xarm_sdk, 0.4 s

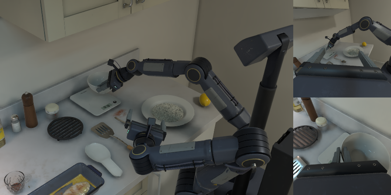R 761 12 103, 65 44 -62, 65 -74 16, 10. L 284 205 287, 63 -77 -7, -75 -59 -29, 110. Camera -364 960 1054, 54 -63 -56, -74 -68 4
right.set_servo_cartesian([761.3, 11.6, 103.2, 165.9, -50.4, 52.3])
right.set_gripper_position(79)
left.set_servo_cartesian([284.3, 204.7, 287.4, -104.0, -72.3, -127.3])
left.set_gripper_position(850)

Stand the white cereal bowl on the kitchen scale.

right.set_servo_cartesian([766.3, 51.0, 92.2, 165.1, -50.5, 56.2])
right.set_gripper_position(0)
left.set_servo_cartesian([284.2, 204.9, 287.4, -103.8, -72.3, -127.5])
